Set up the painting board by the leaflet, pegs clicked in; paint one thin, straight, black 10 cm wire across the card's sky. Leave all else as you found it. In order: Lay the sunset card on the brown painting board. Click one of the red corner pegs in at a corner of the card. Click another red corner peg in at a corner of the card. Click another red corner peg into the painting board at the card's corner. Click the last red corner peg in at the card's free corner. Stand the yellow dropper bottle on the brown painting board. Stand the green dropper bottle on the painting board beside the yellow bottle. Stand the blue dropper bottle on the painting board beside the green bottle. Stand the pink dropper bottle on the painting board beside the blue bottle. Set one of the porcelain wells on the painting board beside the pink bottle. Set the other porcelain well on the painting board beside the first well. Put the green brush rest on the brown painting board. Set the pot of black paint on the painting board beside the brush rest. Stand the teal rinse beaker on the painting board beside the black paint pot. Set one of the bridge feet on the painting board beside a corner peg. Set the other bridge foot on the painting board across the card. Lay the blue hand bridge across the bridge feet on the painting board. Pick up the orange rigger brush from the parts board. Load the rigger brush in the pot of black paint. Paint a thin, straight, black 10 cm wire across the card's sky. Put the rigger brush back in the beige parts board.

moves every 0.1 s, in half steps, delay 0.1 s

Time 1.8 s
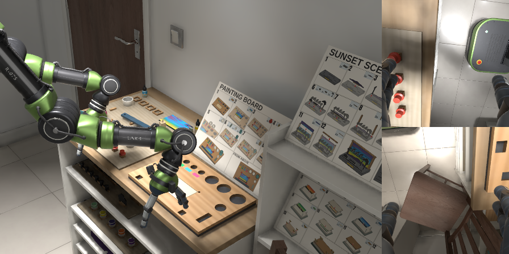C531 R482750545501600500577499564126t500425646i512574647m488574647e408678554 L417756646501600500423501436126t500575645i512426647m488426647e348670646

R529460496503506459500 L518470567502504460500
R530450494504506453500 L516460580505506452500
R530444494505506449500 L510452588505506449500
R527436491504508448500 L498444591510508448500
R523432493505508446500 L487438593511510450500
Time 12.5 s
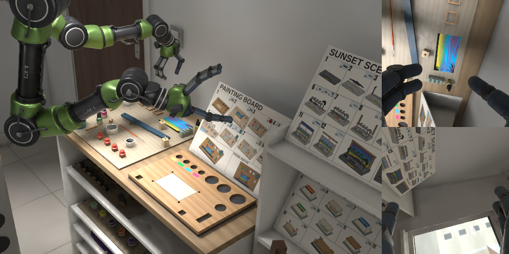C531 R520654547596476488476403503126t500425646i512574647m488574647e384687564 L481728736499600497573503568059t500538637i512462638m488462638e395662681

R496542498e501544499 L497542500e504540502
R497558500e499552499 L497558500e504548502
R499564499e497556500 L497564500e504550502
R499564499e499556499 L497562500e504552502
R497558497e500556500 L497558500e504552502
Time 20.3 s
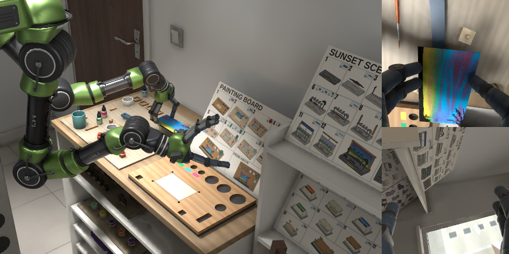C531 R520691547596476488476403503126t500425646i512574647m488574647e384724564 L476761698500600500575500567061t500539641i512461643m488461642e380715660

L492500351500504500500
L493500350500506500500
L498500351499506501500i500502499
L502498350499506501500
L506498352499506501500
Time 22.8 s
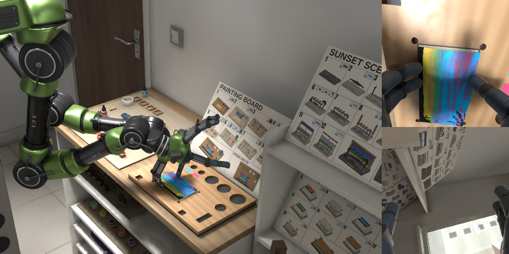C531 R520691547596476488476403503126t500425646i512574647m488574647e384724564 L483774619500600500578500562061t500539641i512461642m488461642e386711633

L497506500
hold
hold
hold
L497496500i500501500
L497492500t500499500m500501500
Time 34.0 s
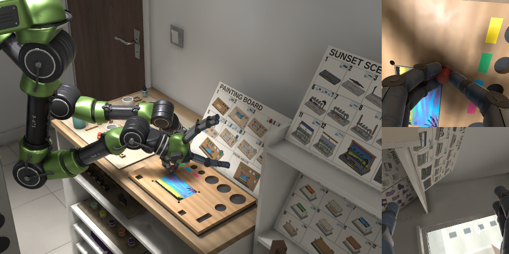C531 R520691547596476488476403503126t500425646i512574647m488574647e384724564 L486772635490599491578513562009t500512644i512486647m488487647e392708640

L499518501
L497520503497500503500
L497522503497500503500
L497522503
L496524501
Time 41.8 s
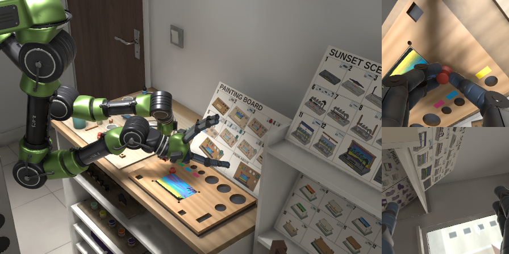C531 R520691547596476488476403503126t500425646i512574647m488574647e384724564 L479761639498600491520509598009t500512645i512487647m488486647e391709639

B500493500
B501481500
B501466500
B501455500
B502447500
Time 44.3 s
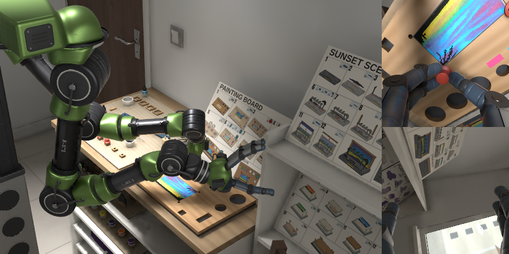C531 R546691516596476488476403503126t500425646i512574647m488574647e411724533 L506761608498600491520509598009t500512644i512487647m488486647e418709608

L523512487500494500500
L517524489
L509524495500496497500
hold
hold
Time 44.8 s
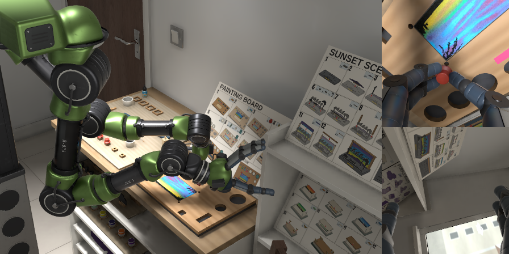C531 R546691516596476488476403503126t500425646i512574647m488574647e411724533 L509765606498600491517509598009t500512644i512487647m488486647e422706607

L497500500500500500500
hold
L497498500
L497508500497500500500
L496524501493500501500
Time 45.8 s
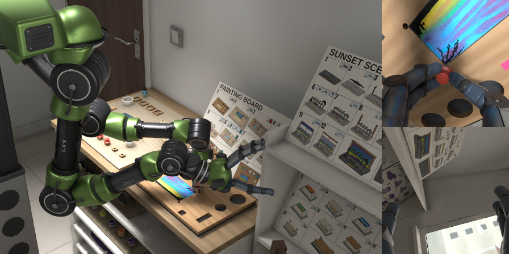C531 R546691516596476488476403503126t500425646i512574647m488574647e411724533 L509770606498599487517513598009t500512644i512487647m488486647e422706608

L497506500
L497508500
L497508500
L497508500
hold
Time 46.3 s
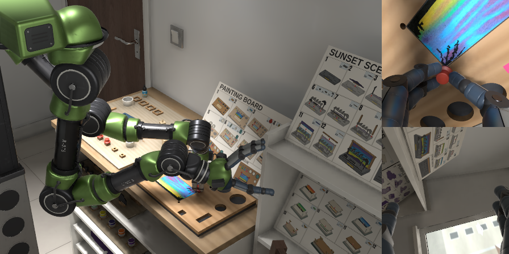C531 R546691516596476488476403503126t500425646i512574647m488574647e411724533 L509772606498599487517513598009t500512644i512487647m488486647e422706608

hold
hold
L497506500
L497510500499500501500
L499514501496500501500
L497518503
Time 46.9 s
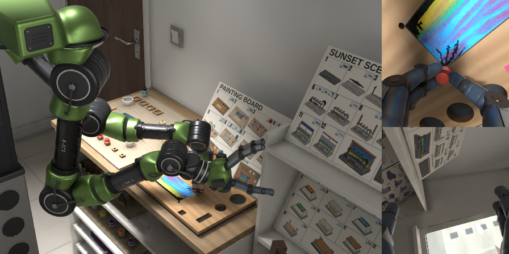C531 R546691516596476488476403503126t500425646i512574647m488574647e411724533 L509773606498599487517514598009t500512644i512487647m488486647e423705608

L497518503496500501500
L497522500
L497524500497500500500
L497524500
hold
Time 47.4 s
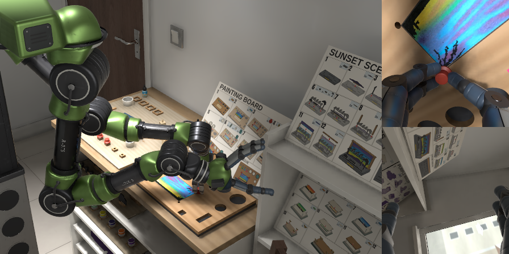C531 R546691516596476488476403503126t500425646i512574647m488574647e411724533 L509774607497599484517516597008t500510644i512485647m488485647e423705609

hold
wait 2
L494506497503500500500
L496498496506500500500
L496496496t500495499i500507497m500508497
L496496496506500500500t500505501i500499499m500500499
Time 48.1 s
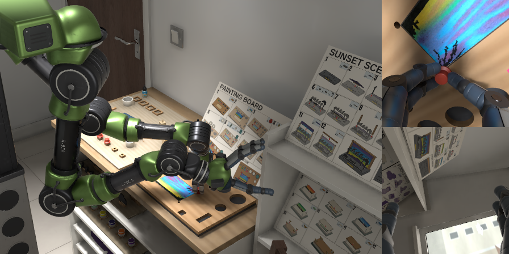C531 R546691516596476488476403503126t500425646i512574647m488574647e411724533 L509774607498599486516515598008t500511644i512485647m488485647e423705608

Lt500512501i500493499m500494499
Lt500513501i500492499m500493499
Lt500511501i500493500m500493500
Lt500508501
Lt500506501i500499500m500499500
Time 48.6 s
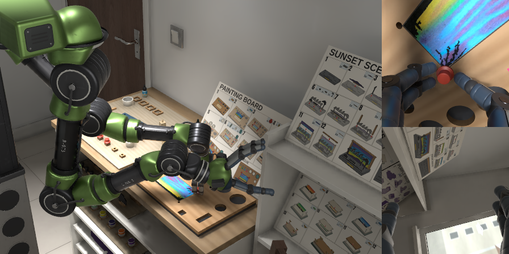C531 R546690516596476488476403503126t500425646i512574647m488574647e411724533 L509774606498599488517513598027t500522645i512478646m488478646e423705608

L497496503
L497480503t500504501
L494462505500502500500t500503501
L480448516500504500500t500499501
L458448534500508500500t500497500
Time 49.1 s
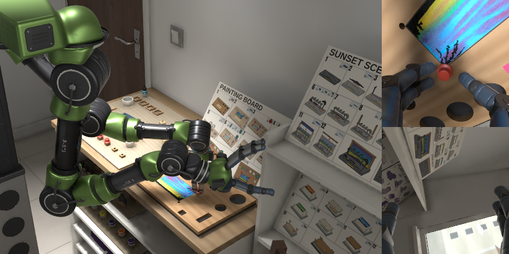C531 R546691516596476488476403503126t500425646i512574647m488574647e411724533 L509769607498599488517513598032t500527646i512478646m488478646e421706608

L432460559500510500500t500496500
L413472576500512500500
L400486589500512500500
L394494594501512501500
L391498597503510500500
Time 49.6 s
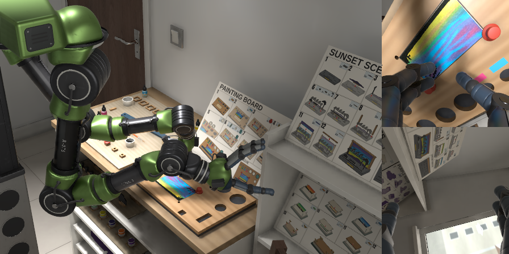C531 R546691516596476488476403503126t500425646i512574647m488574647e411724533 L493764621497599488525513596028t500523646i512478646m488478646e405717615

L391498597503508500500
L389500596
L391500594500504500500
L391500594
L392498596503502500500
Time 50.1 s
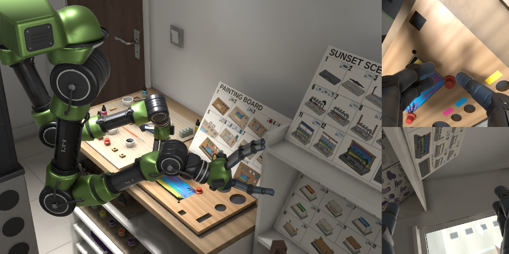C531 R546691516596476488476403503126t500425646i512574647m488574647e411724533 L472764640497599488529512595028t500523646i512478646m488478646e385724619

L392498596503500500500
L392500596503498500500
L391500594503496500500
L391500594503494500500
L391500594503492500500
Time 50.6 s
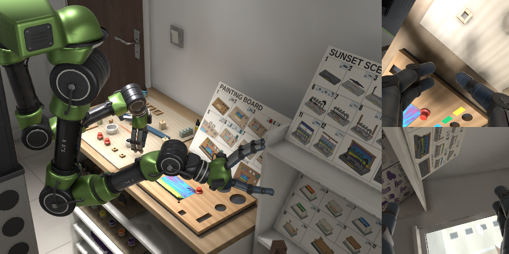C531 R546691516596476488476403503126t500425646i512574647m488574647e411724533 L451764659497599489527511596028t500523646i512478646m488478646e369726619

L392500596501490501500
L392500596501488501500
L394500594503488500500
L395504590503488500500
L403510583503490500500
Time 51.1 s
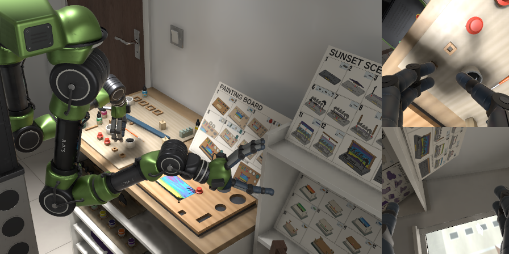C531 R546691516596476488476403503126t500425646i512574647m488574647e411724533 L430764678498599490520510597028t500523646i512478646m488478646e361726615

L423520564503492500500
L446524545
L469520526
L486512511501500501500
hold
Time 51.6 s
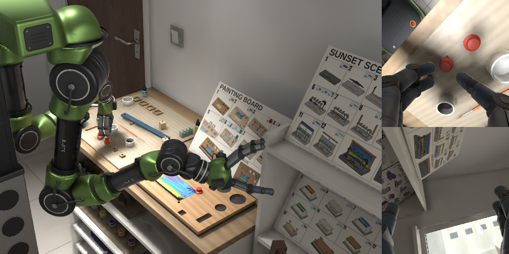C531 R546690516596476488476403503126t500425646i512574647m488574647e411724533 L419768688499600490517510598028t500523646i512478646m488478646e360726613

hold
hold
hold
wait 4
L499518496
L497534491t500495500i500503500m500504500
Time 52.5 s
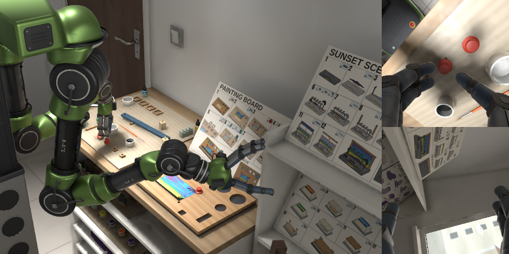C531 R546690516596476488476403503126t500425646i512574647m488574647e411724533 L419769688498600491517509598028t500523646i512478646m488478646e360726613

L497540491t500494500i500504500m500505500
L497534494t500494500
L497520497t500494500i500504500m500505500
Lt500494500i500504500m500505500
Lt500497500i500504500m500505500
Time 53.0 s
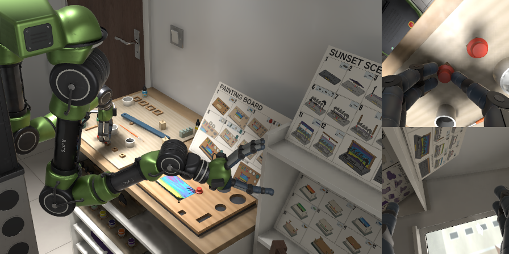C531 R546690516596476488476403503126t500425646i512574647m488574647e411724533 L419775687498600491517509598015t500515646i512483646m488485647e359726612

Lt500500499i500504500m500505500
Li500504500m500505500
Li500504500m500502500
Li500504500m500499500
Li500504500
Lt500496499i500502499m500504499
Lt500491497i500506497m500509497
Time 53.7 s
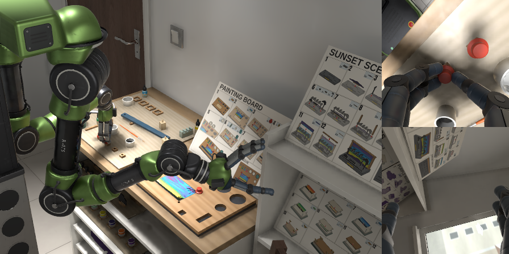C531 R546691516596476488476403503126t500425646i512574647m488574647e411724533 L419775687498600491517509598011t500516645i512488647m488488647e359726612

L500492500t500487495i500509496m500512496
L500478500t500489495i500508496m500510496
L502458496501498499500
L506444489
L521442470500498500500t500490496i500509496
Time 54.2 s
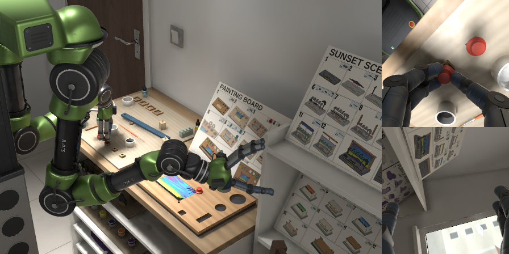C531 R546690516596476488476403503126t500425646i512574647m488574647e411724533 L420770686499600491516509598009t500514644i512487647m488488647e359726612

L543452441m500511495
L565466414500502500500
L577480395500504500500t500489496i500510496
L583490387
L586496384499506499500
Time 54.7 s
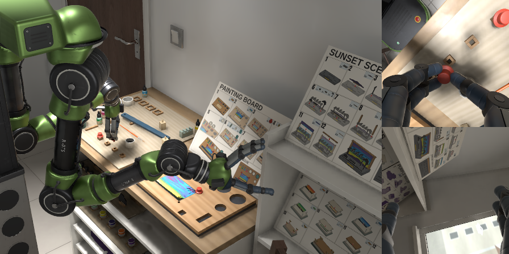C531 R546691516596476488476403503126t500425646i512574647m488574647e411724533 L431763671498600492517508598009t500514644i512487647m488488647e358726613

L587498382499506499500
L587500382
L586500381497504500500
L586498381
L587500380
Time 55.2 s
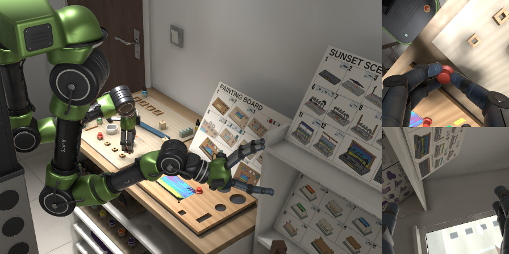C531 R546691516596476488476403503126t500425646i512574647m488574647e411724533 L449763648498600492520509598009t500514644i512487647m488488647e364726617

L589500381
L584506385499498499500
L578512394500496500500
L562524411499494499500
L543534441499494499500
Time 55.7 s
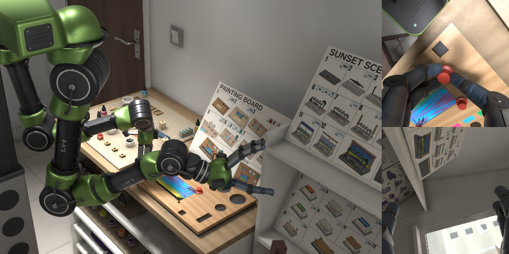C531 R546691516596476488476403503126t500425646i512574647m488574647e411724533 L465765626498600492519508598009t500514644i512487647m488488647e379725616

L521534467
hold
hold
hold
hold
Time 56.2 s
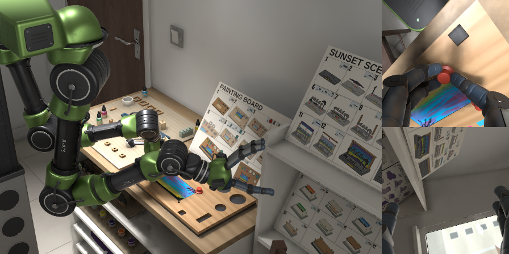C531 R546691516596476488476403503126t500425646i512574647m488574647e411724533 L468769622499600491517509598009t500514644i512487647m488488647e381725615

hold
L500500500494500500500
L499500499490500501500
L497500500487500501500
L497500500486500502500
L499502501
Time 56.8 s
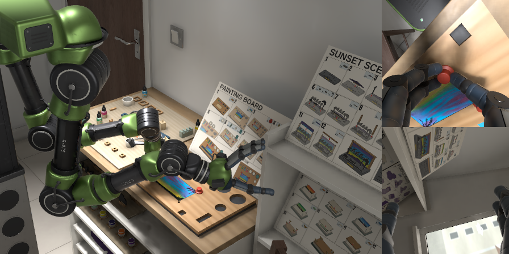C531 R546691516596476488476403503126t500425646i512574647m488574647e411724533 L468770622498599485517515597009t500514644i512487647m488488647e381725616

L497504500
L497506500
L497506500
L497506500
L497506500
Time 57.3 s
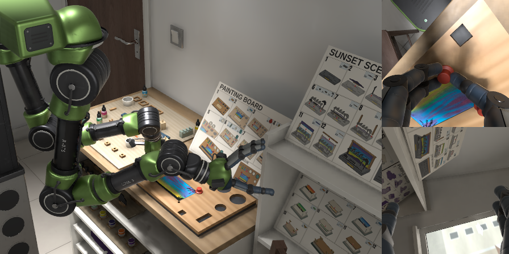C531 R546691516596476488476403503126t500425646i512574647m488574647e411724533 L468771622497598483517517597009t500514644i512487647m488488647e381725616

L497508500
L497508500
hold
L499506499
hold
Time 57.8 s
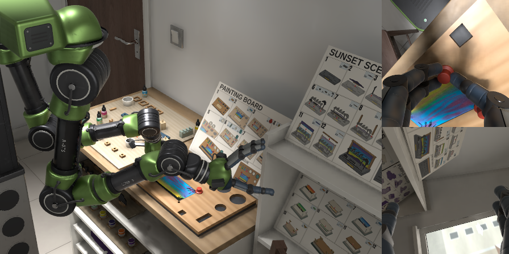C531 R546691516596476488476403503126t500425646i512574647m488574647e411724533 L468772622498598483517517597009t500514644i512488647m488489647e381725616

hold
L497502500
hold
L497504500
R497498500 L497508500497500500500
L497514500
L497518500
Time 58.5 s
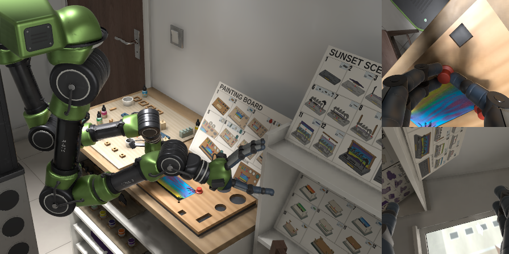C531 R546691516596476488476403503126t500425646i512574647m488574647e411724533 L468773622498598482517518597009t500514644i512487647m488488647e381725616

L497520500496500501500
L497522500
L497524500496500501500
L496526498
L496528498
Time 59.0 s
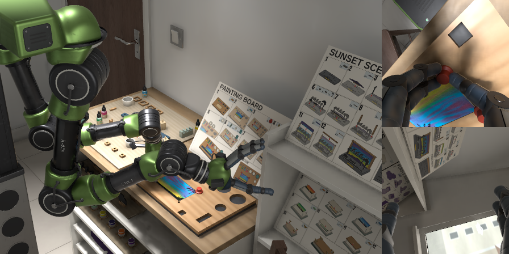C531 R546690516596476488476403503126t500425646i512574647m488574647e411724533 L469774622498598480517520596008t500512643i512486647m488488647e382725617

hold
hold
hold
L493524496506500495500
L492522494510500490500
L493522493513500496500
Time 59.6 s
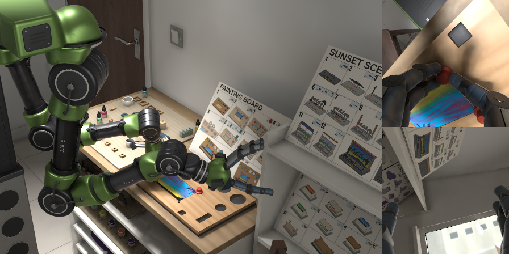C531 R546690516596476488476403503126t500425646i512574647m488574647e411724533 L469774622499598481517519597008t500512643i512485646m488487647e380725616

L497522491511500509500
L502516496504500519500
L504516499494500522500
L503516503483500516500
L500516503476500506500
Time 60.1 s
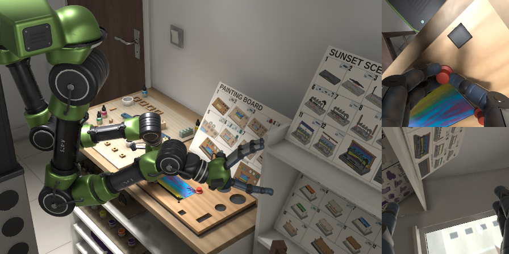C531 R546690516596476488476403503126t500425646i512574647m488574647e411724533 L469775622493598484516517597008t500512642i512486647m488487647e385724616

L497516503478498494500
L493514501482498484500
L492514497494498479500
L490514493505500479500
L492512491516500485500
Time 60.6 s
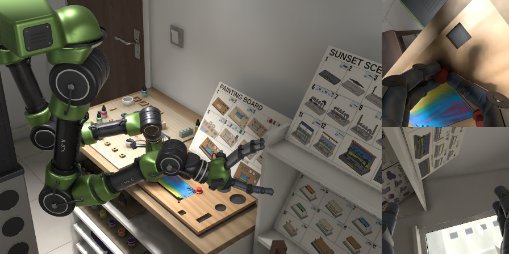C531 R546690516596476488476403503126t500425646i512574647m488574647e411724533 L468775623499596473517526595007t500510641i512484648m488486648e379725617

L495514489520500495500
L497516491511500506500
L500518494500500514500
L500518497494500514500
hold
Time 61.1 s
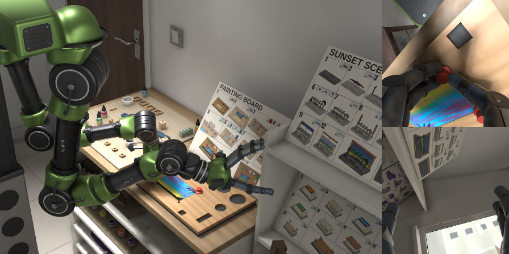C531 R546690516596476488476403503126t500425646i512574647m488574647e411724533 L468775622500598481517519597007t500511642i512485647m488487647e380725616

hold
hold
L497508494503500500500
L496498493506500500500t500494498
L496496493t500498500i500508497m500508497
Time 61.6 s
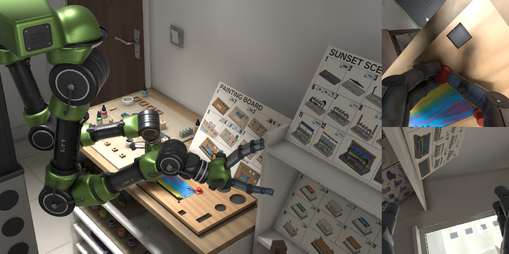C531 R546690516596476488476403503126t500425646i512574647m488574647e411724533 L468775622498598480517520597007t500511642i512485647m488487647e381725616

Lt500506502i500499498m500498498
Lt500511503i500493499m500491499
Lt500511503i500491500m500489500
Lt500511503
Lt500510502m500496500
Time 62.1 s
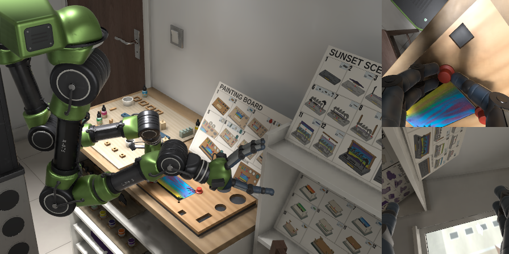C531 R546690516596476488476403503126t500425646i512574647m488574647e411724533 L468774621498598482517518597021t500518644i512480646m488480646e381725616

Lt500510502i500499500m500499500
L499502501t500510502
L499488501t500510502
L499472501503500500500
L497468494508500500500t500507502
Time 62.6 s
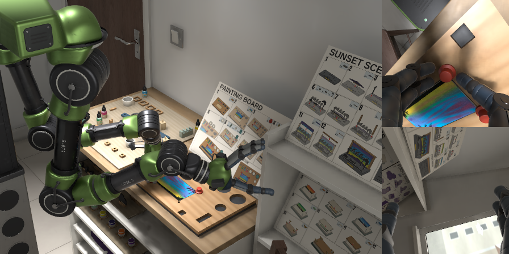C531 R546691516596476488476403503126t500425646i512574647m488574647e411724533 L468772621498598482516518597033t500528646i512478646m488478646e381725616

L496470484514500498500t500498500
L492482474520500498500t500494499
L492490471524500497500
L492496474521500496500
L494500479519500496500
